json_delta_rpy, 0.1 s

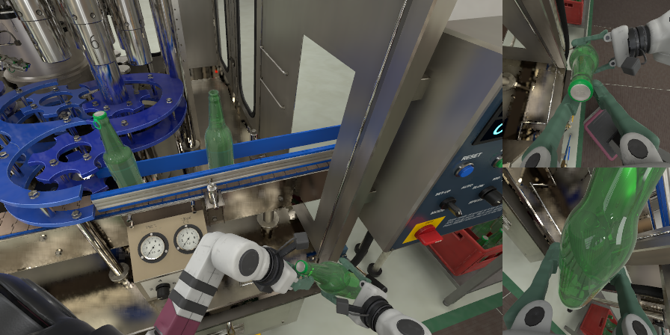R 495 -10 914, 52 68 -51, 78 -15 60, 78. L 406 67 1015, 46 -48 -75, -47 -85 26, 17. Head 29 43. Camera 125 40 1591, 64 35 -68, 48 -88 0

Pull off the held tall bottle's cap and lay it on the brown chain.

{"right": {"grip": 0.69}, "left": {"position": {"x": 0.2, "y": -0.2, "z": 0.2}, "grip": 0.00}}
